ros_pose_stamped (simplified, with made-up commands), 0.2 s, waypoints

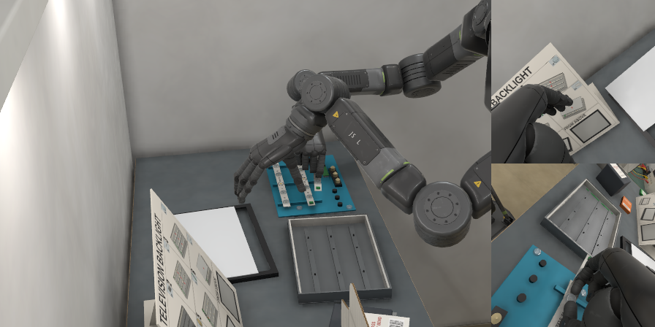R 404 -324 866, 1 -3 -100, 0 100 -3, 3, tips 18 33 107, 18 57 108, 7 45 63, -10 41 57, -22 42 51. L 553 63 1053, 0 0 -100, -100 0 0, 96, tips 15 12 123, 21 -106 124, 4 -106 125, -13 -107 122, -28 -104 102. Base. Camera 685 1439 1827, -5 -89 -46, -99 9 -5
right_pose: {position: {x: 0.4037, y: -0.3244, z: 0.8659}, orientation: {x: -0.002, y: 1.000, z: -0.014, w: 0.004}}
right_gripper: {position: 0.0032}
right_thumb: {thumb_x: 0.0183, thumb_y: 0.0328, thumb_z: 0.1068}
right_index: {index_x: 0.0183, index_y: 0.0574, index_z: 0.1084}
right_middle: {middle_x: 0.0065, middle_y: 0.0446, middle_z: 0.0633}
right_ring: {ring_x: -0.0097, ring_y: 0.0414, ring_z: 0.0569}
right_little: {little_x: -0.0220, little_y: 0.0417, little_z: 0.0508}
left_pose: {position: {x: 0.5531, y: 0.0629, z: 1.0534}, orientation: {x: -0.707, y: 0.707, z: 0.002, w: 0.000}}
left_gripper: {position: 0.0960}
left_thumb: {thumb_x: 0.0151, thumb_y: 0.0120, thumb_z: 0.1231}
left_index: {index_x: 0.0211, index_y: -0.1056, index_z: 0.1242}
left_middle: {middle_x: 0.0040, middle_y: -0.1062, middle_z: 0.1253}
left_ring: {ring_x: -0.0125, ring_y: -0.1069, ring_z: 0.1215}
left_little: {little_x: -0.0281, little_y: -0.1044, little_z: 0.1022}
base: {forward: 0.0000, left: 0.0000, turn_left: 0.000}

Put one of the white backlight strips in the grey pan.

right_pose: {position: {x: 0.4152, y: -0.2607, z: 0.8764}, orientation: {x: 0.005, y: 1.000, z: -0.016, w: 0.003}}
right_gripper: {position: 0.0004}
right_thumb: {thumb_x: 0.0180, thumb_y: 0.0362, thumb_z: 0.1038}
right_index: {index_x: 0.0196, index_y: 0.0506, index_z: 0.1050}
right_middle: {middle_x: 0.0065, middle_y: 0.0455, middle_z: 0.0624}
right_ring: {ring_x: -0.0102, ring_y: 0.0420, ring_z: 0.0564}
right_little: {little_x: -0.0217, little_y: 0.0417, little_z: 0.0505}
left_pose: {position: {x: 0.5534, y: 0.0636, z: 1.0531}, orientation: {x: -0.707, y: 0.707, z: 0.001, w: -0.001}}
